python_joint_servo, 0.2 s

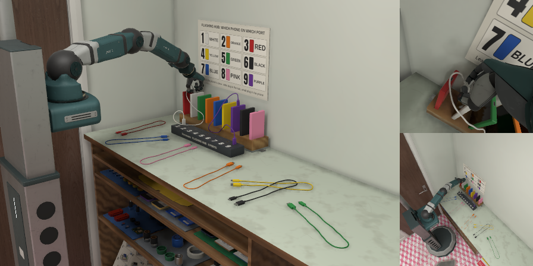R joints -20 76 40 21 25, 814 310 158, 5 29 -96, 100 1 5, 1, tips 20 35 106, 19 56 107, 6 45 63. Torso joints 741. Base. Camera -550 -1573 732, 56 76 -32, 80 -60 -1
arm.servo_j([-0.355, 1.328, 0.702, 0.359, 0.440])
arm.gripper.move(0.001)
arm.move_thumb(0.020, 0.035, 0.106)
arm.move_index(0.019, 0.056, 0.107)
arm.move_middle(0.006, 0.045, 0.063)
torso.move(0.741)
base.move(0.000, 0.000, 0.000)

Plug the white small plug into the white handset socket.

arm.servo_j([-0.347, 1.301, 0.739, 0.352, 0.432])
arm.gripper.move(0.000)
arm.move_thumb(0.021, 0.047, 0.100)
arm.move_index(0.021, 0.044, 0.100)
